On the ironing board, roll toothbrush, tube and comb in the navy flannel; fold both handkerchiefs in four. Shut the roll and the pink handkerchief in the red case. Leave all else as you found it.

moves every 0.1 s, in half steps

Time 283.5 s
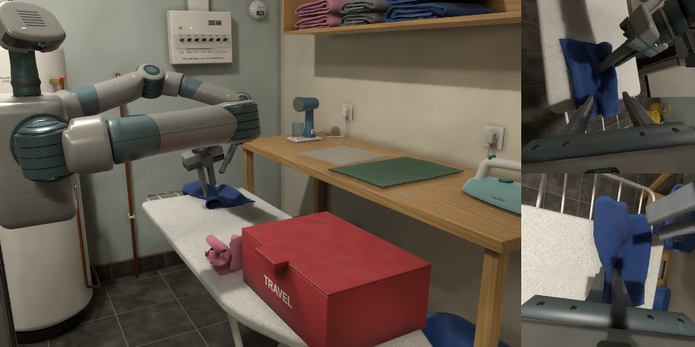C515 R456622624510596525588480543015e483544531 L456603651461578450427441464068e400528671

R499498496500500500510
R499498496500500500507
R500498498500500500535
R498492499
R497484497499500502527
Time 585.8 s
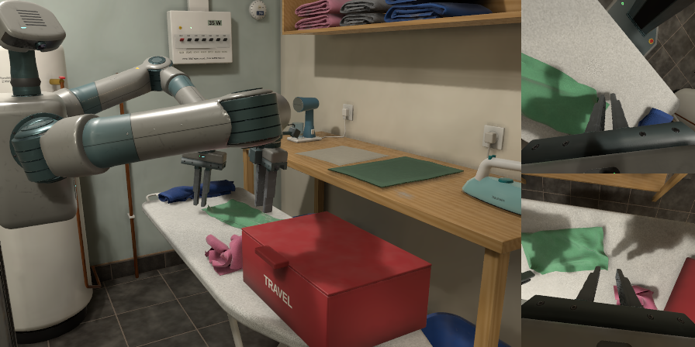C515 R499607548491599506544509411037e491533460 L450621597486599502403486519013e411521658

L510526498500500500496e516518490
L523516494
L533506492500500500497
L537500493
L539498493
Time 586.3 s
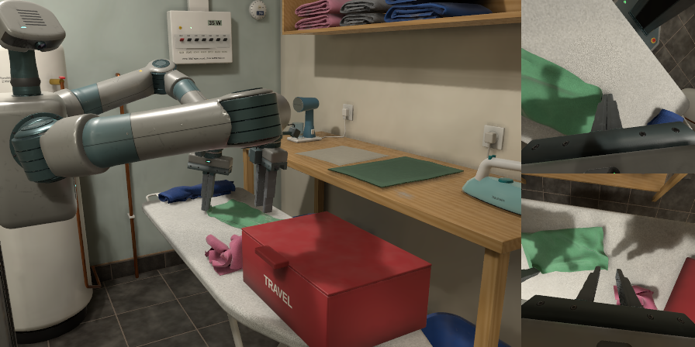C515 R499607548491599506544509411037e491532460 L454624596486599503403485519000e415523655

L539496493
L537492493
L534486494
L527476493
L519468495
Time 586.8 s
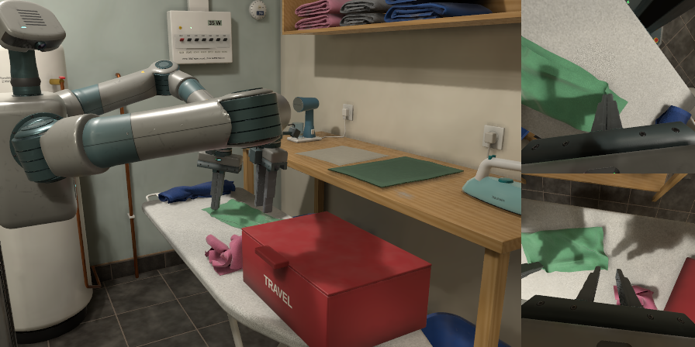C515 R499607548491599506544509411037e491532460 L462621594486599503403485519000e418524651

L512462497
L508460498
L504462499
L500464500
L499472502
